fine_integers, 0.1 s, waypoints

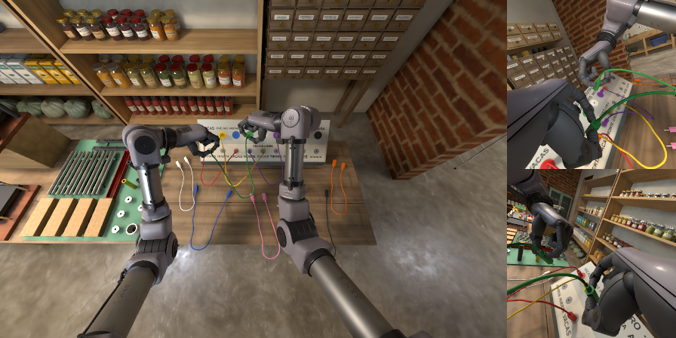R 608 23 1039, -4 44 -90, 60 72 33, 2, tips 16 34 108, 22 57 109, 5 45 62, -12 43 56, -28 40 51. L 559 142 1031, 0 -43 -90, -62 71 -34, 4, tips 16 -31 109, 22 -55 110, 5 -45 63, -12 -43 56, -28 -41 50. Base. Head 0 63. Camera 223 0 1538, 46 0 -89, 0 -100 0
60770,2270,103916,-9086,-27456,-6238,221,1551,3387,10836,2180,5718,10911,500,4498,6221,-1179,4301,5558,-2776,4021,5075,55880,14237,103069,9567,-27726,6215,391,1560,-3099,10855,2156,-5481,10964,500,-4500,6259,-1183,-4342,5572,-2791,-4088,5021,0,0,0,-13,10985

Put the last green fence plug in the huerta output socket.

60742,2235,103837,-9035,-27546,-6321,0,1788,4303,10374,2081,4834,10424,500,4501,6287,-1171,4309,5560,-2757,4032,5077,55849,14247,103084,9563,-27761,6205,0,1770,-4097,10355,2156,-4677,10546,500,-4498,6268,-1159,-4216,5591,-2759,-4050,5061,-42,-1,-7,24,10996
